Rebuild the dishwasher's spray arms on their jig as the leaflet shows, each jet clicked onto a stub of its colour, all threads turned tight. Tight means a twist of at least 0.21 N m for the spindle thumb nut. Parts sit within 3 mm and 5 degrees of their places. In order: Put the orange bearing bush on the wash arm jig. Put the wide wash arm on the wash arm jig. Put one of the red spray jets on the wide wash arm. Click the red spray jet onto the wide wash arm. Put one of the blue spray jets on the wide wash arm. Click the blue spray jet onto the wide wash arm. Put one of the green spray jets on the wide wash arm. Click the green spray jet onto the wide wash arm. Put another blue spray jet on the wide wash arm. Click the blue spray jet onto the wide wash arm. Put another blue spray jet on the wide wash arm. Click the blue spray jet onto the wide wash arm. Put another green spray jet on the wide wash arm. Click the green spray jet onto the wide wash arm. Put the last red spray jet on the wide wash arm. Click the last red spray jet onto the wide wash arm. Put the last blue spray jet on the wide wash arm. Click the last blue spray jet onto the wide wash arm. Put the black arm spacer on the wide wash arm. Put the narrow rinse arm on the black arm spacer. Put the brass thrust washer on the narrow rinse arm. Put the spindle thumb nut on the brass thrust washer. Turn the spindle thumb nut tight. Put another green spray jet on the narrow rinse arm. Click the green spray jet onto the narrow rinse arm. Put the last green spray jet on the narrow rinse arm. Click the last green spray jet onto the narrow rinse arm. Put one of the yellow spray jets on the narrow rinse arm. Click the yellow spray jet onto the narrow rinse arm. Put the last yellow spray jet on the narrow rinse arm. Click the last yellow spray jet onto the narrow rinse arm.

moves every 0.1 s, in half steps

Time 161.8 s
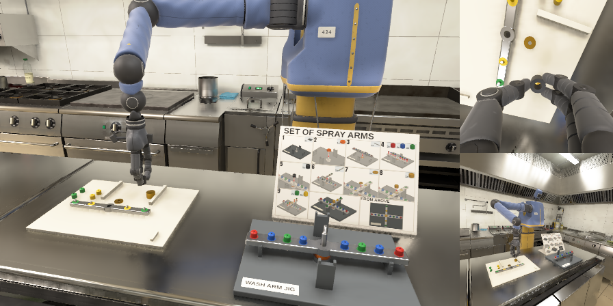C521 R428617500499600500499500600018t500479677i515520678m485519678e418484598

R600482444502504498500e515494424
R600482444e516492420
R600482444500504500500e519496424
R598482444500506500500e523498423
R600482444500506498500e527500422
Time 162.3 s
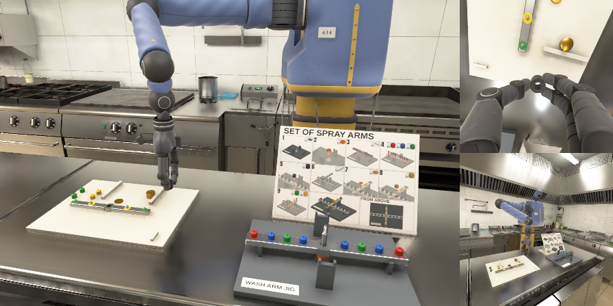C521 R454614484500600500503500600018t500479677i515520678m485519678e423483578

R599480442500504498500e531498419
R598482444500504500500e532498419
R598484446500504500500e535500421
R598484446500504500500e541504420
R600480444500504500500e543502419
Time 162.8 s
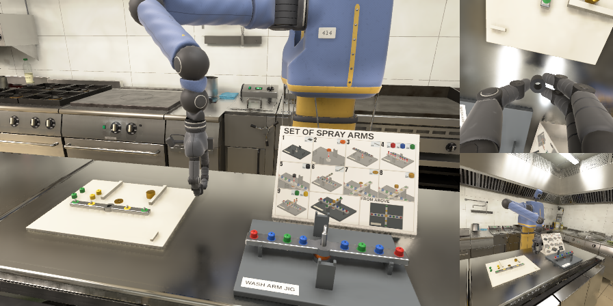C521 R478610471500600500506500600018t500479677i515520678m485519678e432482556

R600482444498504500500e547500421
R598484444498506500500e549500422
R598482444e555498421
R600482444500504498500
R600482444500504500500
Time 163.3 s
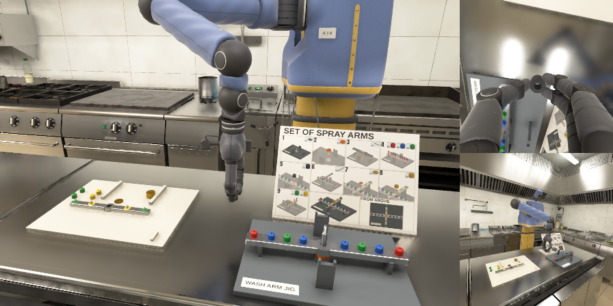C521 R507606453500600500511500599018t500479677i515520678m485519678e447481534

R598482444500504500500e568496423
R600482444498504500500e578476421
R598482444498506500500e580474425
R598482446e583492429
R598480444500504498500e580498435
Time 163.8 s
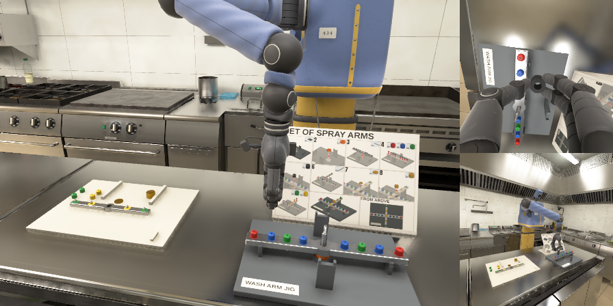C521 R533602438500600500515500599018t500479677i515520678m485519678e467476514

R600484446500504498500e581506439
R594484447498504500500
R585488453498504500500e580502449
R570492461e578482456
R552498473e563480467
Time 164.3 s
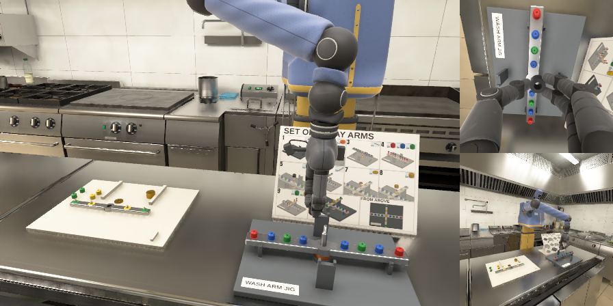C521 R556599424500600501519499598018t500479677i515520678m485519678e488474500

R534502484e541500479
R519506491498500500500
R511508496m500496500
hold
hold
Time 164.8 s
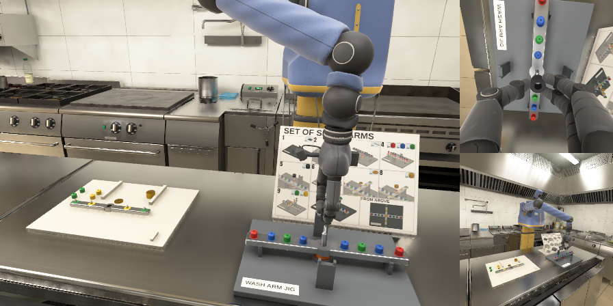C521 R561601421500600500519500598018t500479677i515520678m485520679e494474497

hold
hold
hold
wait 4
R502506502
R502516502
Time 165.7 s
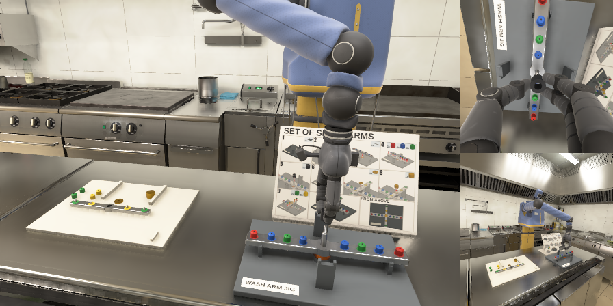C521 R561602421500600500519500598018t500479677i515520678m485520679e494474497

R502528502
R502536500
R502542502
R503542504
R503536504
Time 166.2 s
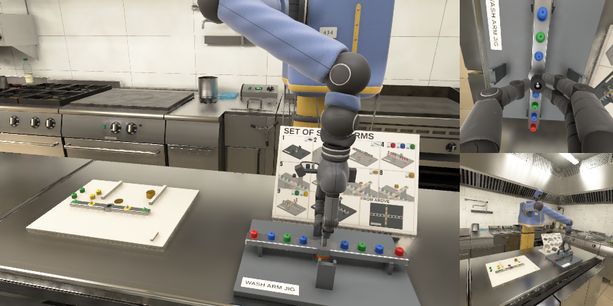C521 R561612421500600500519500598018t500479677i515520678m485520679e495481496

R502528502
R500522502
R500516502m500495498
R502510502
R502508502
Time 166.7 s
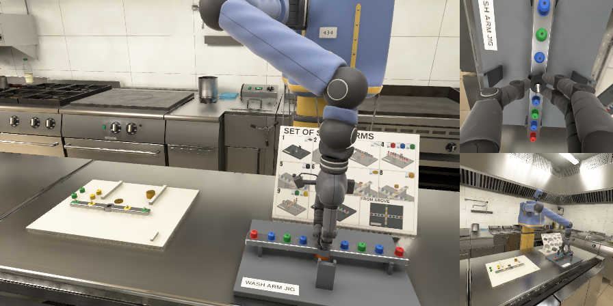C521 R561618421500600500519500598018t500479677i515520678m485519679e496485495

R502504502
hold
hold
Rt500505498i500497499m500497498
R501496504t500502500i500499500m500499500
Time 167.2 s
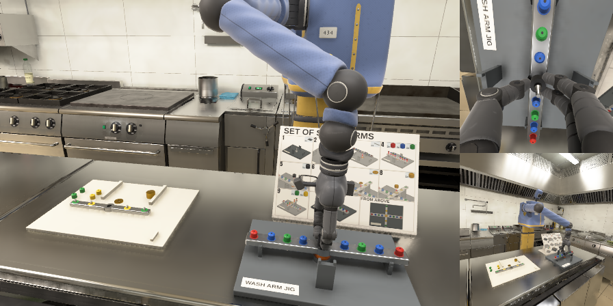C521 R561620421500600500519500598018t500479677i515520678m485520678e496486495

Rt500499500i500501500m500501500
R500492502t500498500i500502500m500502500
R495478505t500497500i500503500m500503500
R485464509t500496500i500504500m500504500
R459458519t500492500i500506500m500508500
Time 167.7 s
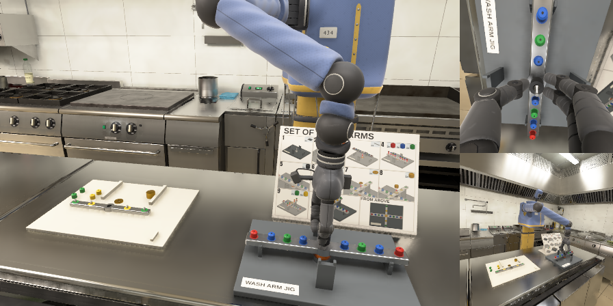C521 R558615422500600499519501598027t500475677i515524678m485524679e494483496

R432462530e442468530
R409472538t500496500m500504500
R402482542m500501500
R398492544502502500500t500501500
R398492542m500499500
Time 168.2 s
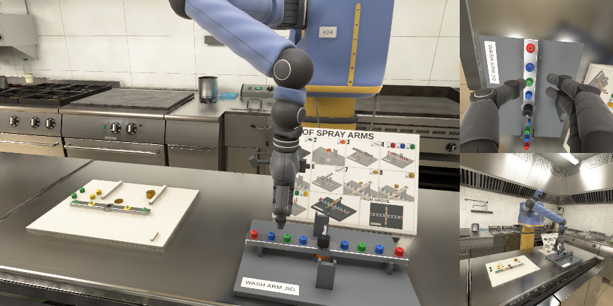C521 R535610431500600499519501598037t500469677i515528678m485529679e474477509

R400492542
R400492542e435490556
R398494542e441488555
R398496544500502502500
R398498542
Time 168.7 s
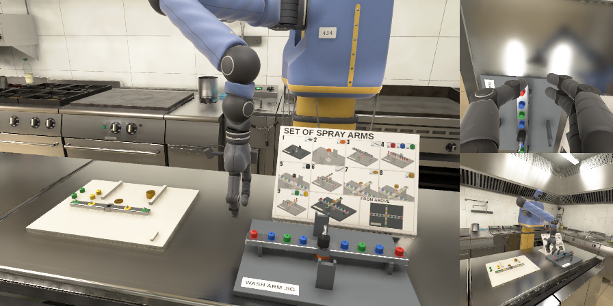C521 R504609443500600499520501598035t500470677i515528678m485528678e455474525

R398502542
R398502542
R400502544502502500500e454498559
R400504544
R400504542
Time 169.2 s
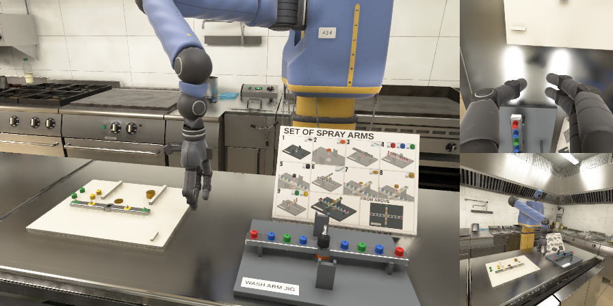C521 R479610453501600500521500598035t500470677i515528678m485528678e441474542

R398508542
R398510542e465510555
R400512544e469506552
R400512542498502502500e472508550
R400514542e473524552
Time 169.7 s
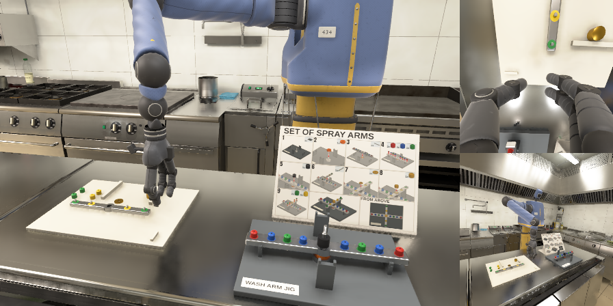C521 R451614464500600500522500598035t500470677i515528678m485528678e431476558

R402516542500502500500e471538554
R400518544e478532547
R400518542e484518535
R400516542
R403516539
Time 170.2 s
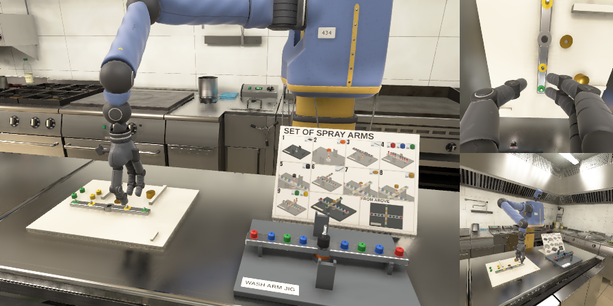C521 R420620476501600500523500597035t500470677i515528678m485528678e425481572

R411518538500502502500
R421518534
R440518527
R461514519
R480512512
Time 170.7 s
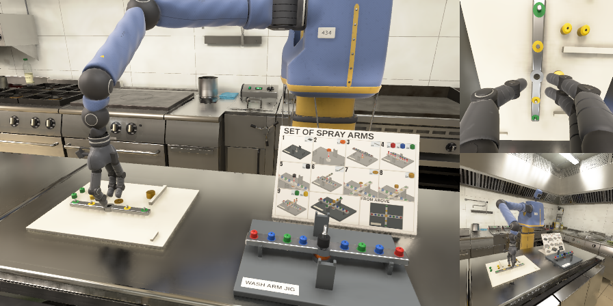C521 R403626482501600500523499597035t500470677i515528678m485528678e423485576

R489512508
R497506505
hold
hold
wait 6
R504504499500496500500t500499500i500502500m500501500
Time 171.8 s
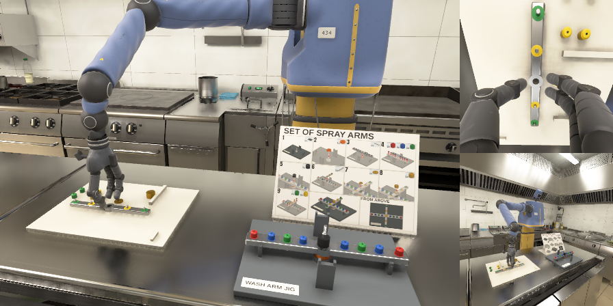C521 R402628483500600500523500597035t500470677i515528678m485528678e423486576

R505512495502494500500
R505516495502494500500i500501500
R506518499e507526481
R505516503e504528489
R503510504
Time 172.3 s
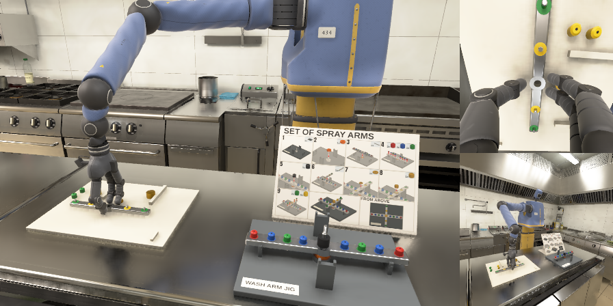C521 R402632482500600502520498598037t500469677i515530678m485529679e424489573

R502502502
Rt500499500
hold
hold
R502498502t500505500i500494500m500494500
hold
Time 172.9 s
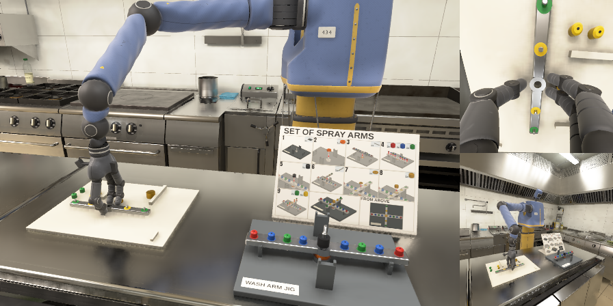C521 R402633482500600501520499598035t500470677i515528678m485528679e424490573

Rt500505500i500494500m500494500
Rt500505500i500494500m500494500
Rt500505500i500494500m500494500
Rt500501499i500499499m500498499
Rt500505498i500497498m500496498
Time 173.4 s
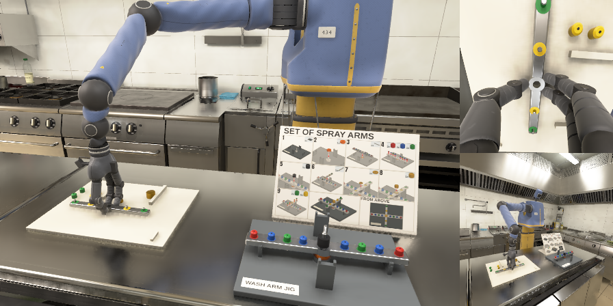C521 R402633482500600501520499598025t500474677i515522678m485522679e424490573

Rt500509496i500494497m500493497
Rt500512496i500492497m500492497
hold
Rt500510497
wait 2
R506488501
R512478498
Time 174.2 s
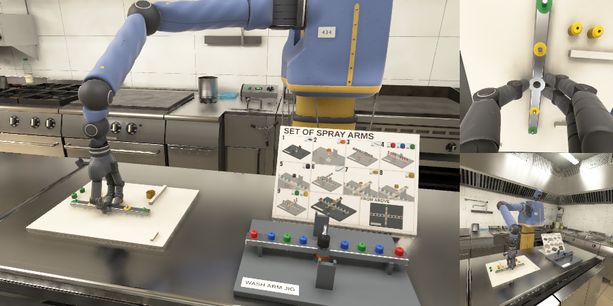C521 R403633482500600501520499598023t500476676i515522678m485521678e424490573

R527470491
R544466484500502500500
R567464478500510500500
R586468471500520500500
R597472465500528500500
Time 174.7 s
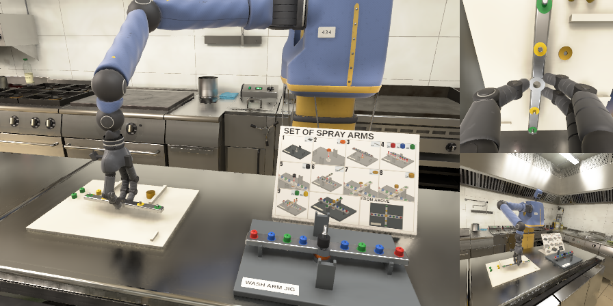C521 R419625476500600501530499595023t500476676i515522678m485521678e425487573

R601476462502532500500
R601478462502532500500e521500456
R601478464500532500500e518500454
R603476464500532500500e521504458
R603476464500532500500e523508455
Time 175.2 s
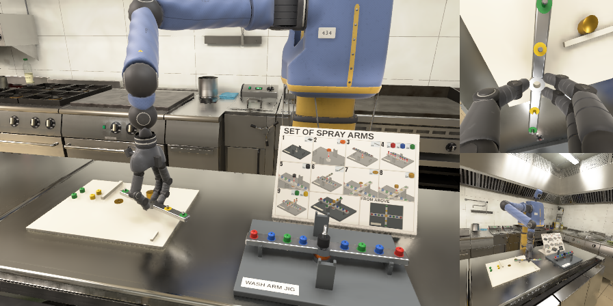C521 R446620465500600501557499582023t500476676i515522678m485521678e428487563

R603476462500532500500e527502446
R602480466500530500500e527508446
R603476464500530498500e529504446
R601480464500532500500e533508443
R601476462500532500500e535506445
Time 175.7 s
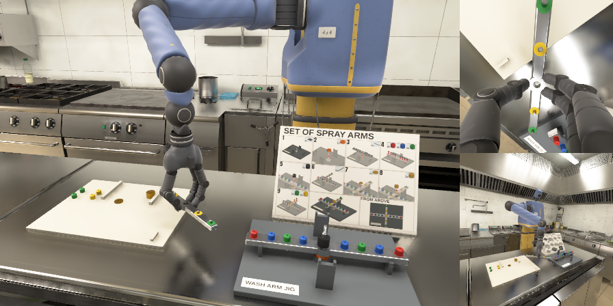C521 R473615455500600501578500562023t500476676i515522678m485521678e436487550

R601476464500532500500e537506445
R601476464500532500500e541506442
R603478464500532500500e544512439
R603478464500532500500e548510437
R601478464500530500500e552494436
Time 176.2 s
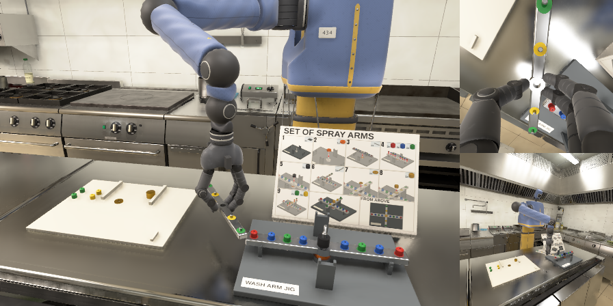C521 R500610445500600500593500536023t500476676i515522678m485521678e447488534

R601476462500530500500
R603476462498532500500
R603480464498532500500e567458431
R601476464500532500500e571452431
R601472462500532500500e574466436
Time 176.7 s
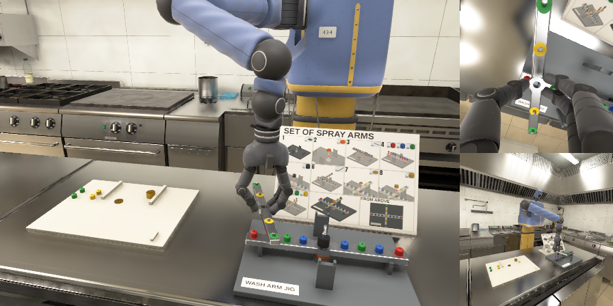C521 R524605435500600500599500510023t500476676i515522678m485521678e464481517

R602480466500532500500e577480440
R601476462498530500500e575488444
R599480464500530500500e574502448
R590484468500524500500e577488452
R579488474498514500500e570484459
